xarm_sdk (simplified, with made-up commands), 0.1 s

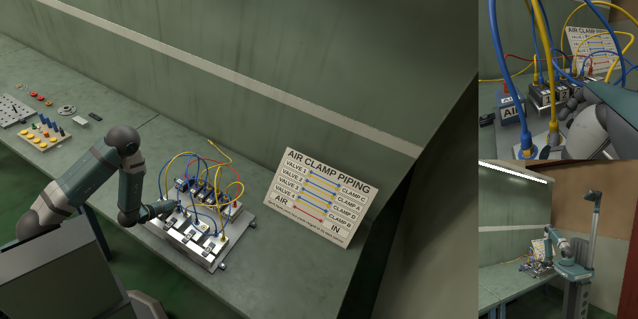R 159 -437 63, 53 -45 -72, -50 -85 17, 12, tips 18 28 106, 17 67 108, 6 43 74. Base. Camera -627 -119 1156, 54 -48 -70, -59 -80 9
arm.set_servo_cartesian([159.4, -436.8, 62.9, 166.9, -42.8, -21.4])
arm.set_gripper_position(111)
arm.move_thumb(18.3, 27.8, 105.8)
arm.move_index(17.2, 67.1, 108.0)
arm.move_middle(6.0, 43.5, 74.1)
base.move(0.0, 0.0, 0.0)

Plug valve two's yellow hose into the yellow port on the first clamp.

arm.set_servo_cartesian([152.4, -433.4, 90.7, 165.6, -43.3, -21.1])
arm.set_gripper_position(128)
arm.move_thumb(11.8, 25.6, 106.4)
arm.move_index(17.1, 67.1, 108.2)
arm.move_middle(6.0, 43.6, 74.4)
